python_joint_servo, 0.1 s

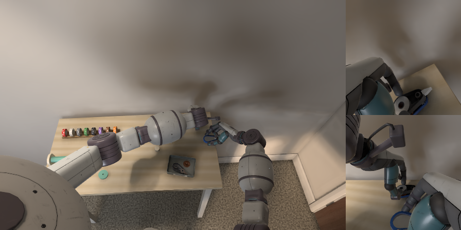R joints 37 31 -21 67 90 -66 -16, 712 -230 47, -28 66 -70, 92 39 0, 18, tips 24 29 153, 23 87 155, 8 46 85. L joints 62 -2 -68 55 10 -77 84, 810 -131 22, 1 -1 -100, -90 -44 -1, 19, tips 24 -30 134, 26 -85 136, 9 -55 81. Torso joints 557. Base. Camera 45 -230 1171, 56 17 -82, 27 -96 -1
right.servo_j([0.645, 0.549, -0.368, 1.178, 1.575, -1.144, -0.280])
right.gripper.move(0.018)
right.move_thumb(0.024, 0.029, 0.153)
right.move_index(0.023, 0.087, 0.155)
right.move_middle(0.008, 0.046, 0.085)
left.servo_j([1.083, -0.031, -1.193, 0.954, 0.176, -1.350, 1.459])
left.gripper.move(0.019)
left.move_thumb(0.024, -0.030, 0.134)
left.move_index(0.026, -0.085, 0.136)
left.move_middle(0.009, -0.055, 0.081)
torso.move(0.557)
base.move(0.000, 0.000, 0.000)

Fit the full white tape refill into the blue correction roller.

right.gripper.move(0.003)
right.move_thumb(0.026, 0.064, 0.142)
right.move_index(0.029, 0.050, 0.142)
right.move_middle(0.008, 0.047, 0.085)
left.servo_j([1.080, -0.028, -1.203, 0.951, 0.174, -1.331, 1.465])
left.gripper.move(0.003)
left.move_thumb(0.024, -0.033, 0.132)
left.move_index(0.026, -0.081, 0.134)
